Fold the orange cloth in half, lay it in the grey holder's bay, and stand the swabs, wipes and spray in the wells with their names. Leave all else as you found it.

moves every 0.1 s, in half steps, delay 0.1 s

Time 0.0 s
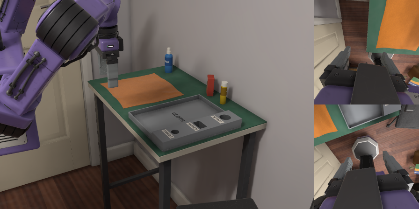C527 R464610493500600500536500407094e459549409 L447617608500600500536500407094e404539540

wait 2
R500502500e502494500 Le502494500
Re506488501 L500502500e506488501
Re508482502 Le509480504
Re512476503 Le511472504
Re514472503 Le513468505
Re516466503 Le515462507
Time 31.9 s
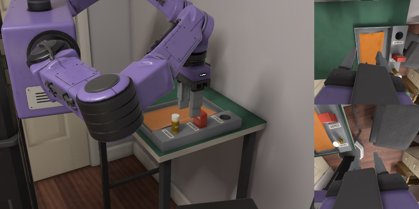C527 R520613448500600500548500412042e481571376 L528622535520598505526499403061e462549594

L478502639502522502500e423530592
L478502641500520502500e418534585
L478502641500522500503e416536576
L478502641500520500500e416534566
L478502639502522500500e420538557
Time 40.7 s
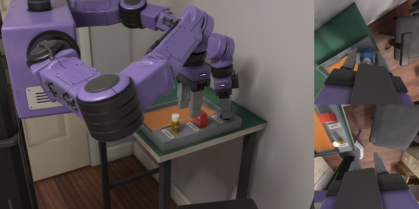C527 R520613448500600500548500412042e481571376 L557640503520598496480500402055e480572555

L496386501
L486378509e490438520
L471382522e484436546
L443406545
L419430564
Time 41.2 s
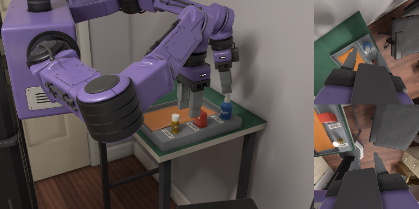C527 R520613448500600500548500412042e481571376 L554619504520598496480500402055e478562558

L401450579
L396462582e445450623
L407470572
L424478557
L453486537
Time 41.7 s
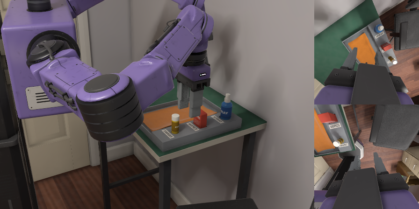C527 R520613448500600500548500412042e481571376 L535609519521598496480500402055e469550582

hold
hold
hold
hold
hold
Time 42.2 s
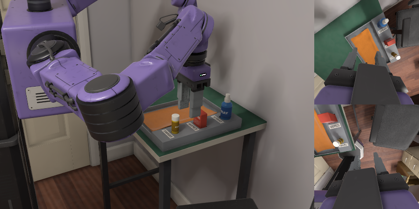C527 R520613448500600500548500412042e481571376 L531608522520598496480500402055e465547588

hold
L498500500
hold
hold
hold
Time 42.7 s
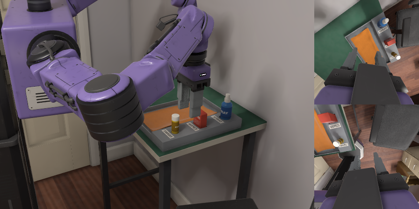C527 R520613448500600500548500412042e481571376 L531608522520598496480500402055e465547587

hold
hold
hold
hold
hold
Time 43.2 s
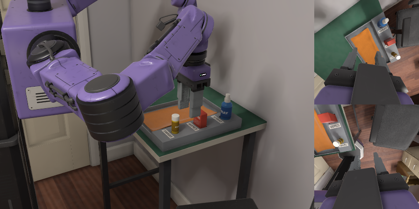C527 R520613448500600500548500412042e481571376 L531608522520598496480500402055e465547587

done
